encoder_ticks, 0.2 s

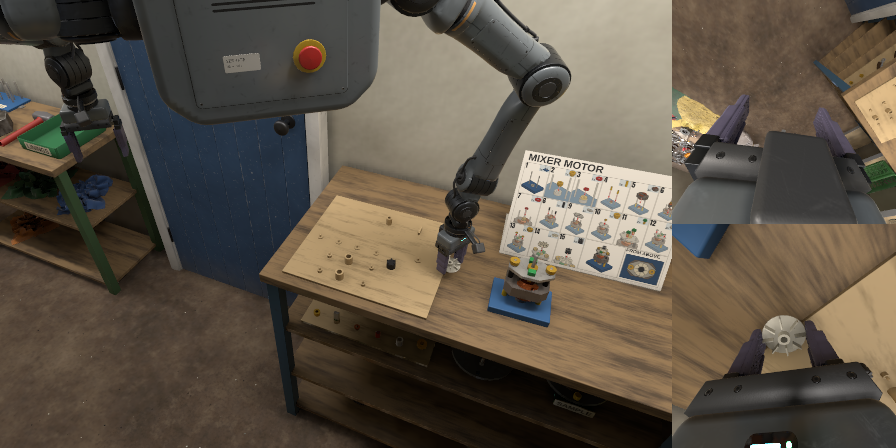R joints -3 60 -75 78 -10 -18 62, 91 -449 37, 0 0 -100, -40 92 0, 57. L joints 77 80 -100 124 -71 -15 131, 318 388 385, 0 0 -100, 0 -100 0, 94. Torso joints 767. Base. Camera -754 51 995, 74 -16 -66, -22 -98 -1
2008,2732,1194,2934,1936,1843,2753,57,2920,2960,907,3456,1236,1881,3542,94,767,0,0,2048

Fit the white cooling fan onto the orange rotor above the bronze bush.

1983,2828,1206,3066,1936,1810,2777,51,2919,2960,907,3456,1236,1881,3542,94,767,0,0,2048
